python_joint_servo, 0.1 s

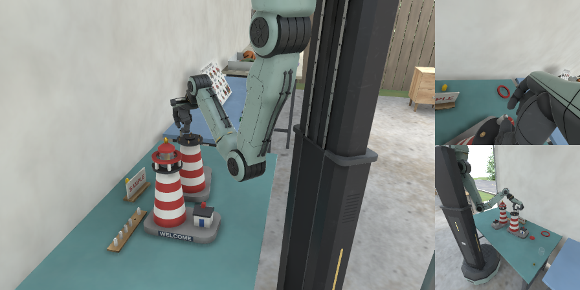R joints 76 9 119 -3 -87 3, 217 -514 275, 1 -7 -100, 17 -98 7, 12, tips 22 34 128, 23 78 130, 8 52 89, -13 48 79. Torso joints 721. Base. Camera 475 758 810, -28 -86 -42, -95 30 1
arm.servo_j([1.328, 0.149, 2.075, -0.045, -1.510, 0.057])
arm.gripper.move(0.012)
arm.move_thumb(0.022, 0.034, 0.128)
arm.move_index(0.023, 0.078, 0.130)
arm.move_middle(0.008, 0.052, 0.089)
arm.move_ring(-0.013, 0.048, 0.079)
torso.move(0.721)
base.move(0.000, 0.000, 0.000)

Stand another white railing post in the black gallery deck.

arm.servo_j([1.273, 0.162, 2.119, -0.095, -1.571, 0.104])
